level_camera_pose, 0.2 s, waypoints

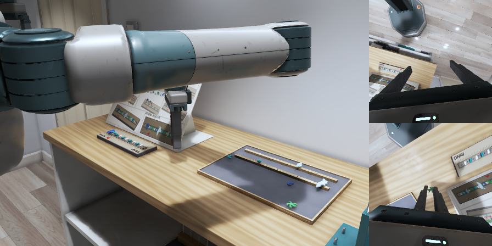R -29 387 890, 0 100 0, -18 0 98, 20. L -555 153 1053, 0 100 0, -94 0 34, 128. Base. Camera 456, 0 34 94, 100 1 0
R493597472500600500482500598020 L361538513500600500406500534128 B500500500

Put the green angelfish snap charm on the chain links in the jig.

R469597487500600500519500598000 B500501500
